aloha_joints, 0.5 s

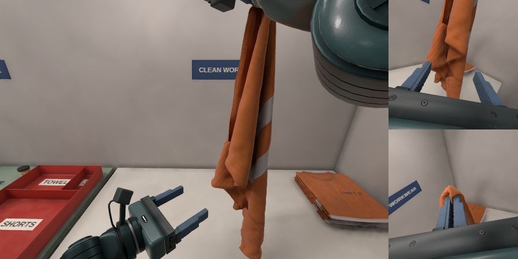R joints 139 -19 -127 25 -108 101 67, 569 -112 1586, 56 -81 -18, -82 -57 0, 4. L joints 21 43 -41 136 -163 26 31, 427 31 1164, 66 -75 0, -75 -66 0, 81. Torso joints 500. Base. Head 3 22. Camera 122 5 1466, 93 5 -37, 5 -100 0
[0.371, 0.759, -0.722, 2.367, -2.850, 0.458, 0.546, 0.74, 2.425, -0.327, -2.211, 0.428, -1.887, 1.757, 1.177, 0.04, 0.500, 0.000, 0.000, 0.000, 0.051, 0.380]

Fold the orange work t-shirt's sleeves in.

[0.345, 0.742, -0.700, 2.344, -2.768, 0.436, 0.452, 0.72, 2.502, -0.167, -2.084, 0.728, -1.934, 1.732, 1.269, 0.02, 0.499, 0.000, 0.000, -0.001, 0.051, 0.380]
